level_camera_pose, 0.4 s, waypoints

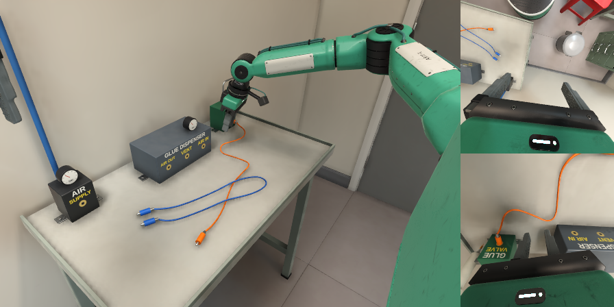R 4 462 864, -22 97 10, -39 1 -92, 30. L -287 153 257, 0 100 0, -56 0 -83, 110. Base. Camera 544, 1 56 83, 100 -3 0
R501616466478597510461501408030 L428538314500600500444500417110 B500500500

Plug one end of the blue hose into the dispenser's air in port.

R481616430477597501497500400030
